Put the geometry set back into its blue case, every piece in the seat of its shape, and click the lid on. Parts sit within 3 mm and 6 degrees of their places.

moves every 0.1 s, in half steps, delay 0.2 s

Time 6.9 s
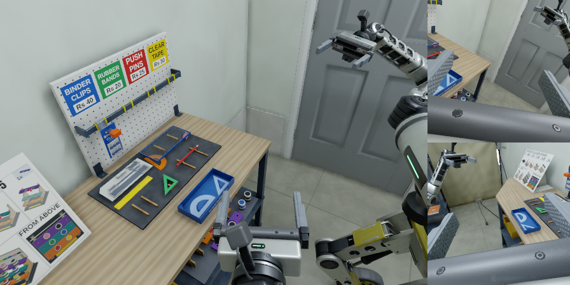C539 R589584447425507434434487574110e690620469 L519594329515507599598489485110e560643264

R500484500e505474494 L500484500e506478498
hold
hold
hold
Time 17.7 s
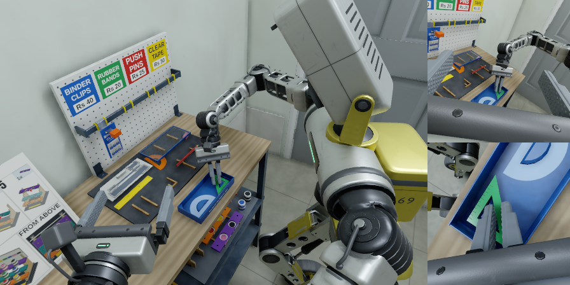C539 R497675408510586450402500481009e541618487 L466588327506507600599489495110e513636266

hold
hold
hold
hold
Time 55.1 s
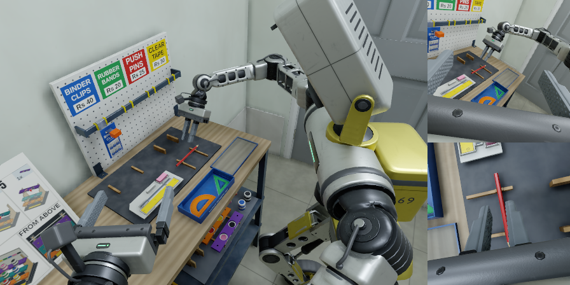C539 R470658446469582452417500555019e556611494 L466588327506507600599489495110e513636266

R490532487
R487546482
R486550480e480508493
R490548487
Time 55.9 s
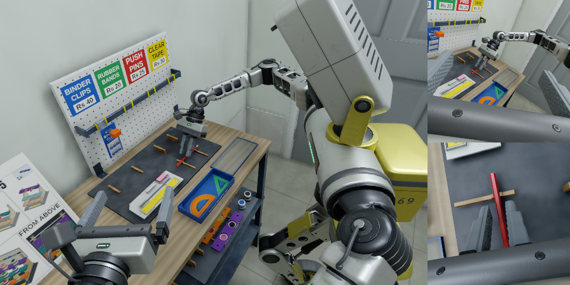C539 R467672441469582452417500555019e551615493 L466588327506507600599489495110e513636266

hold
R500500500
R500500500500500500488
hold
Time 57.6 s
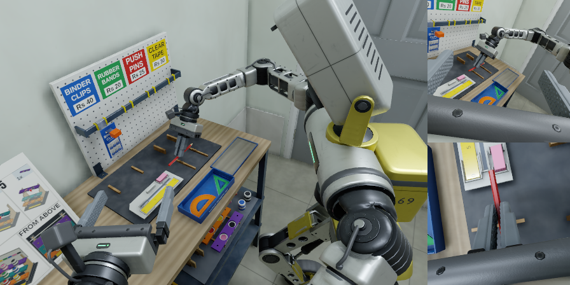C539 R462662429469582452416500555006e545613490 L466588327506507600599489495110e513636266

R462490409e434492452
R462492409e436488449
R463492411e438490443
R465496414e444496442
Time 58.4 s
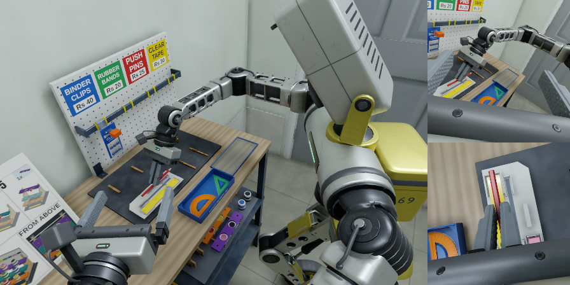C539 R447658394469582452416500555006e519611469 L466588327506507600599489495110e513636266

hold
hold
R493518508500502500500
R488534516
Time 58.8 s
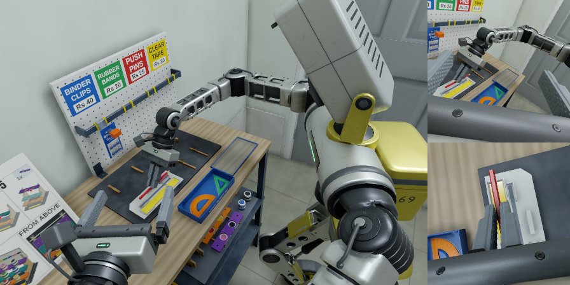C539 R447658392468582452417500555006e517611467 L466588327506507600599489495110e514635266

R484546521
R484548521
R491542512
R498534504
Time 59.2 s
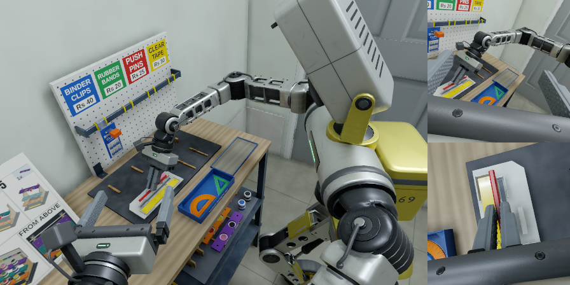C539 R444666395468582453417500556006e517614467 L466588327506507600599489495110e514635266

R500520500
R500510500500500500506
hold
hold
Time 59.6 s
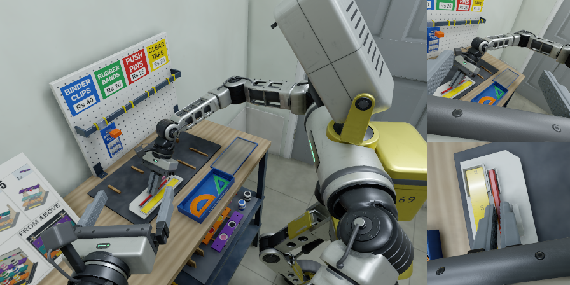C539 R443672396468582452417500556006e517618466 L466588327506507600599489495110e514635266

hold
hold
hold
hold
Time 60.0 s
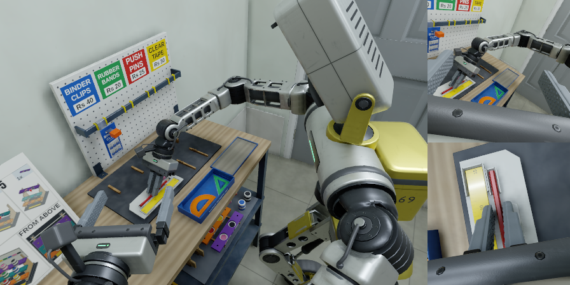C539 R443672396468582452417500556012e517618466 L466588327506507600599489495110e514635266

hold
R500482500
R500464500
R500444496502500499500
R503438489503500498500
R503444485503498498500
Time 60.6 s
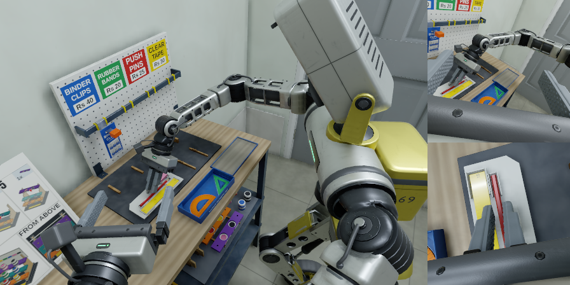C539 R443667396468582453417500556012e517616467 L466588327506507600599489495110e514635266

R503460485503498498500
R501478490
hold
hold
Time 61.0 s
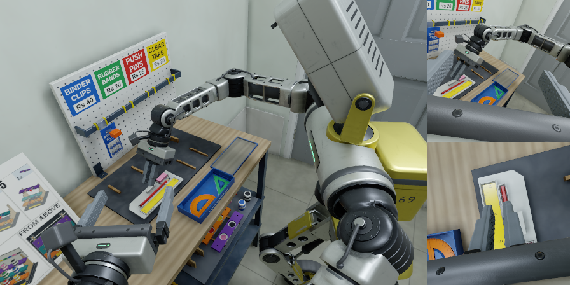C539 R444656393470584454417500555012e516611465 L466588327506507600599489495110e514635266

hold
R495516512
R489532525
R483546535
R483550535
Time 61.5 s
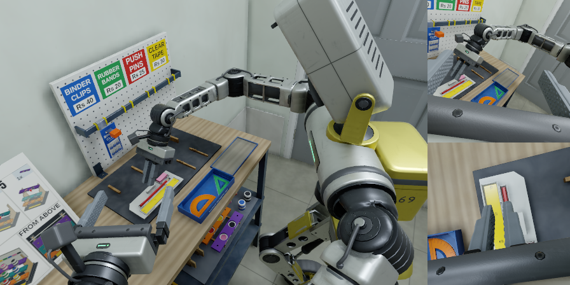C539 R444657394470584454417500555012e516611465 L466588327506507600599489495110e514635266

R487552526
R492546514
R498534504
R500522500
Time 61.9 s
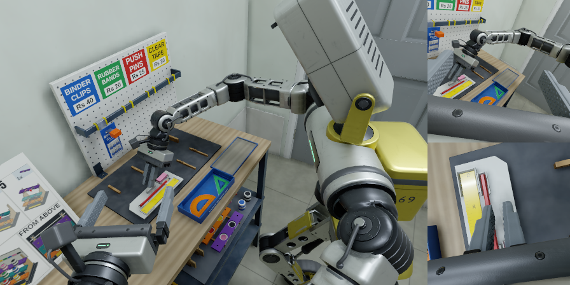C539 R440667400470584454417500555012e517616466 L466588327506507600599489495110e514635266

R500510500
hold
hold
R501500502502500499488
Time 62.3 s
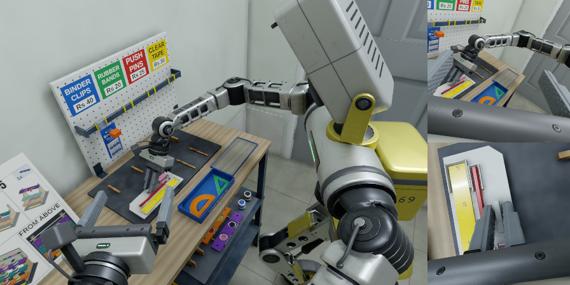C539 R440672401470584454417500555012e517618465 L466588327506507600599489495110e514635266

hold
R500500500500500500500
hold
hold
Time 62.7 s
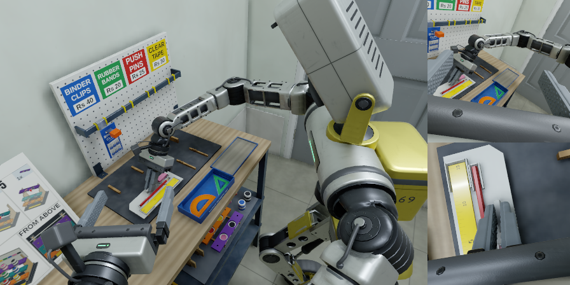C539 R440673401470584455417500555007e517618465 L466588327506507600599489495110e514635266

hold
R500486500
R504472500
R526462492
R549460486
R574464481e526472538
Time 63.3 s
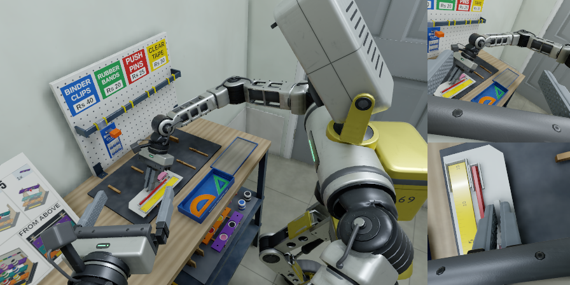C539 R440670401470584455417500555007e517617466 L466588327506507600599489495110e514635266

R592468476e529470539
R602476472500502500500
R603480471
R603486471
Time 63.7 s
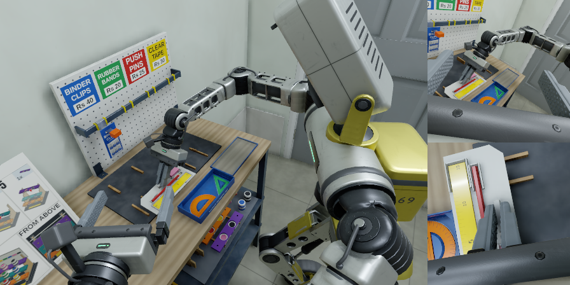C539 R455662397469584455417499555007e522612473 L466588327506507600599489495110e513636266

R602492472
R587494476
R572494480499500498500
R551496485
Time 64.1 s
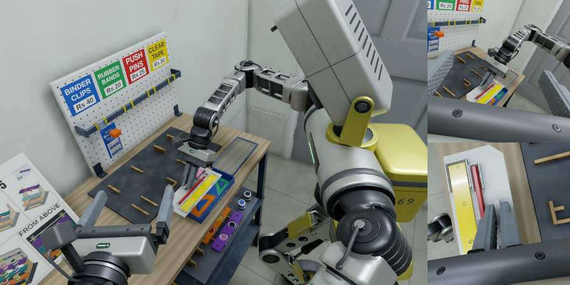C539 R477659391469584455417499556007e528609479 L466588327506507600599489495110e513636266

R534498490
R516500496
R506500499
hold
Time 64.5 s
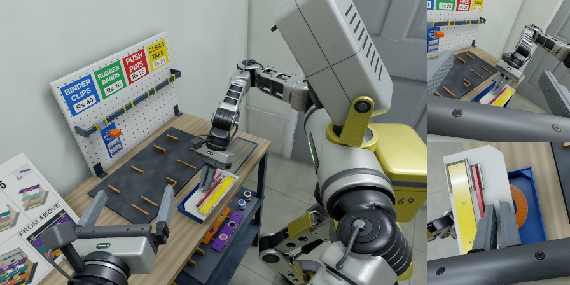C539 R489658388469584455417500556007e530609481 L466588327506507600599489495110e513636266

hold
R491508517e509494508
R481518536
R476526551
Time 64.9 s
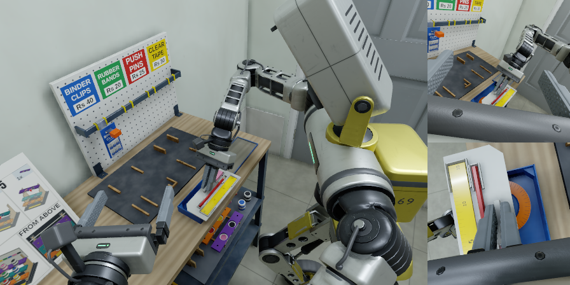C539 R489658388469584455417500556007e530609481 L466588327506507600599489495110e513636266

R475532553
R481540539
R491544517
R498542504
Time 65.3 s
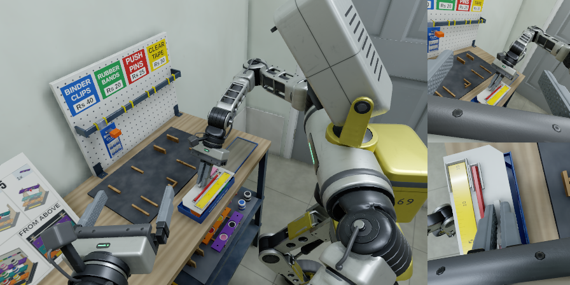C539 R484664398469584455417500556007e536611485 L466588327506507600599489495110e513636266

R498536501
R500524500
R502512499
R502504499
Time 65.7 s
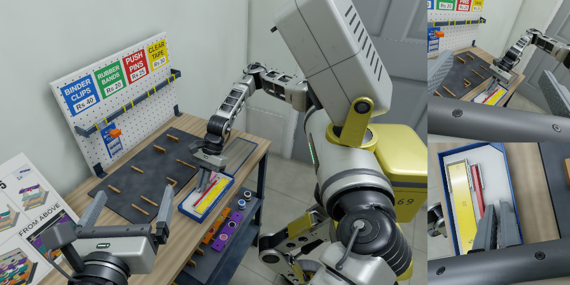C539 R483673399469584455417500556007e537615485 L466588327506507600599489495110e513636266

hold
R500500500
hold
R500500500500500500510
R500500500500500500505
hold
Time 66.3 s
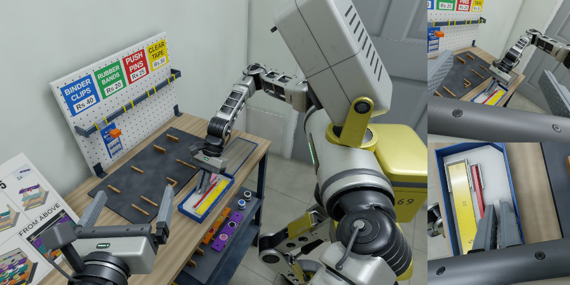C539 R484674399469584455417500556007e537615485 L466588327506507600599489495110e513636266

hold
R500496500
R500482500
R501464502
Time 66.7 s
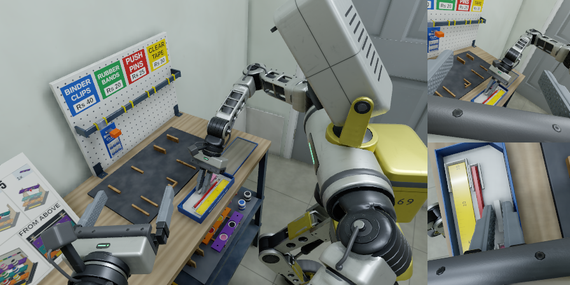C539 R484674399469584455417500556012e537615485 L466588327506507600599489495110e513636266

R503448505
R509442511500500500503e516470512
R528456537502500499500e542472525
R547476563502500499519e578482541
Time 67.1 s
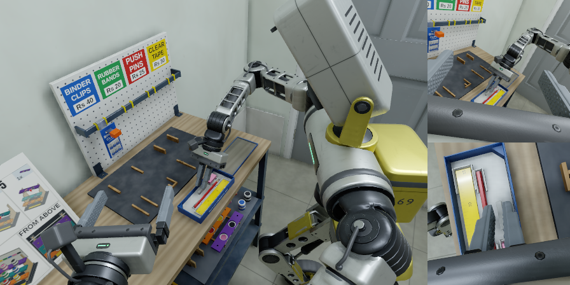C539 R484667400469584455417500556012e538613486 L466588327506507600599489495110e513636266

R558490578
R560492581502498499531
R560494581
R560494581502498496534
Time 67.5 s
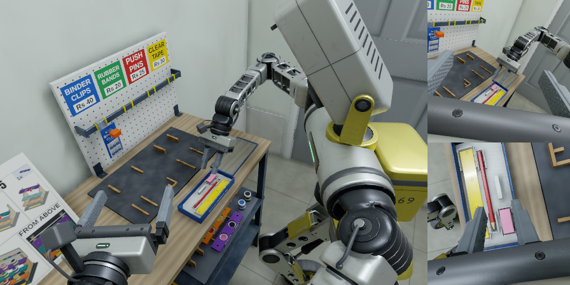C539 R492661411469584456417500556032e552608493 L466588327506507600599489495110e513636266

R560496578
R556496574502498499517
R543496560502500499500
R530498541
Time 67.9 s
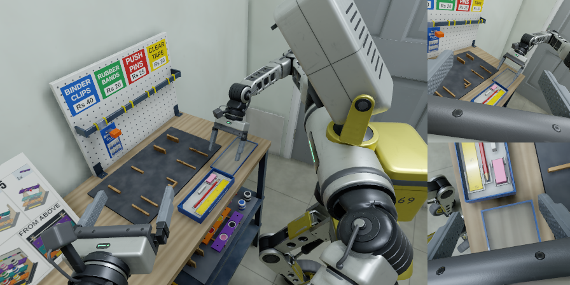C539 R505659428471585456417500555096e577608497 L466588327506507600599489495110e513636266

R516500521
hold
hold
hold
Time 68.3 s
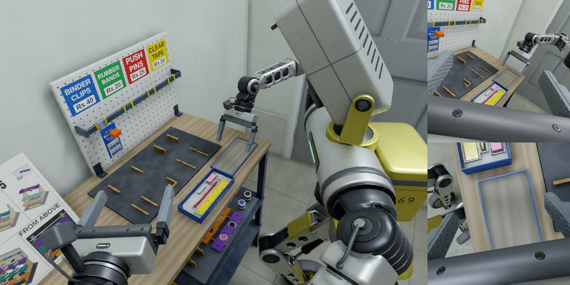C539 R512659438471586457417500555110e591607496 L466588327506507600599489495110e513636266

hold
hold
R498498501
hold
hold
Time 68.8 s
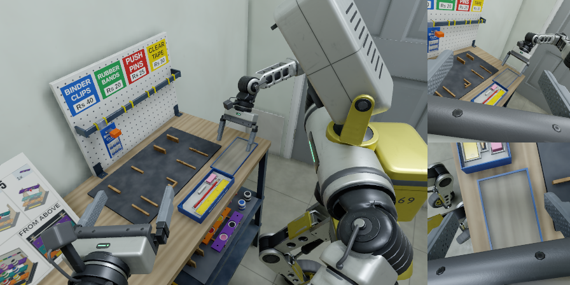C539 R512659438471586457417500555110e591607496 L466588327506507600599489495110e513636266

hold
R502514508
R505528520
R508542530
R509548532
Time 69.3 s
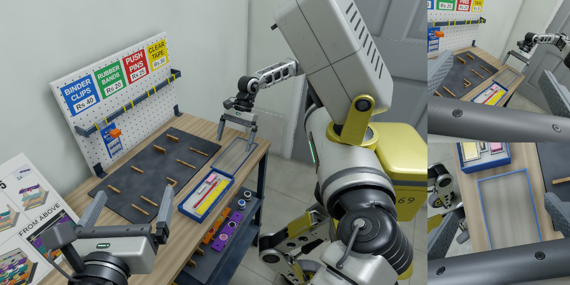C539 R512659438471586457417500555110e591607496 L466588327506507600599489495110e513636266

R508548526
R505544518
R503540510
R500536504
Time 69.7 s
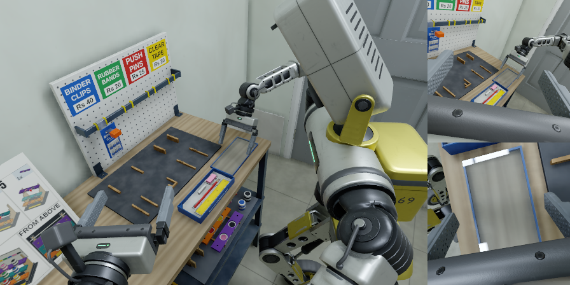C539 R514669444471586457417500555110e595607495 L466588327506507600599489495110e513636266

R500526500500498500500
R500518500
R500508500
hold
